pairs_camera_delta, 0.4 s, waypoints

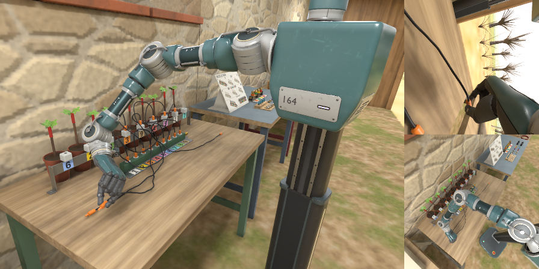R -290 202 730, -24 92 -30, 94 15 -30, 2, tips 15 35 124, 16 59 125, 6 45 63, -10 42 56, -22 42 51. Base. Camera 558, 6 -93 -37

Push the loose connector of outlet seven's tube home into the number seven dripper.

position x=+4 y=-80 z=+11 rotation rx=+25.8 ry=-13.3 rz=-9.7 grip=-2 thumb thumb_x=+1 thumb_y=+13 thumb_z=-5 index index_x=+2 index_y=-13 index_z=-5 middle middle_x=+0 middle_y=+0 middle_z=+0 ring ring_x=+0 ring_y=+0 ring_z=+0 little little_x=+0 little_y=+0 little_z=+1 | base forward=+0 left=+0 turn_left=+0.0
